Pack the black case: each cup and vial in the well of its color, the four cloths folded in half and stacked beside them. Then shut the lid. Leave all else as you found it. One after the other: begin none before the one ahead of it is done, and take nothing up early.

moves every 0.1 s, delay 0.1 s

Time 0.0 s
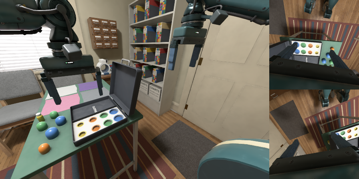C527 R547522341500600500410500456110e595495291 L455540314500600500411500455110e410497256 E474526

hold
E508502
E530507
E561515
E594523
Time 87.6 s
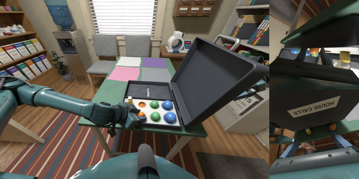C541 R596574332424564508510500599110e629547253 L508599317565564541447500585043e399548305 E506540

R498504505500500500460 L497484498
R496507510500500500460 L492475497499499501516
R495509514500500500460 L485470497497497503500
R494510515500500500462 L477473498495494504500
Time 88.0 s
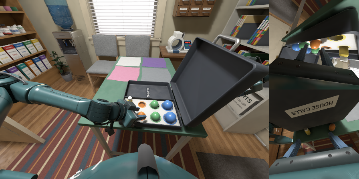C541 R595576335424564508510500599086e627549257 L505592316564565541446501584049e396540303 E506540

R494510516 L469481499493491506500
R493510516 L463486500491490508500
R493510516 L462488501490489509500
R493510516 L462488500490489508500
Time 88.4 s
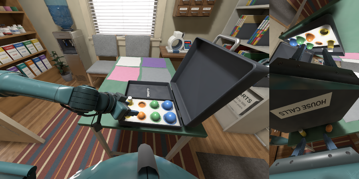C541 R592581342424564508510500599052e624551264 L491583316552575541435504576059e388531295 E506540

R494510516 L461488500490489508500
R494510516 L461488499490489509500e484487478
R494511516 L462488499490489509500
R493511516 L462488499490489509500
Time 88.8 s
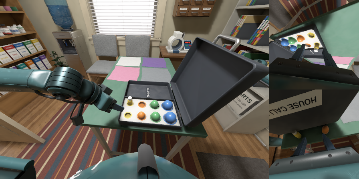C541 R589585349424564508510500600052e619552271 L475578316536586536423506564059e380526285 E506540

R493510516 L461487499490489508500
R493510516 L461487499490489508500
R494511516 L462487499490489509500
R494510515 L464488499491489508500
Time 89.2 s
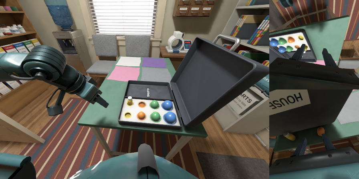C541 R586590355424564508510500600052e614554278 L459572315521594527413505550059e376526278 E506540

R495509514 L467489499492490507500
R495507511 L473490499493492506500e497496492
R497506509 L480493500495494505500
R498504506 L487496500497496504500
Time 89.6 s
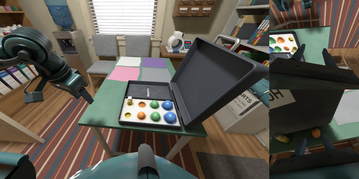C541 R584593361424564507510500600052e608554284 L446567314509598518407501538059e374525274 E506540

hold
L499499500
hold
hold
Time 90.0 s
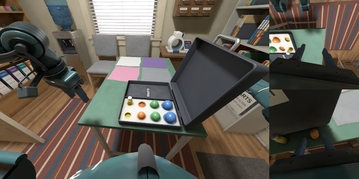C541 R584594362424564508510500600052e607554285 L443567314506598516406500535059e373525274 E506540

hold
R498502500
R496503500
R495504501
R496504501
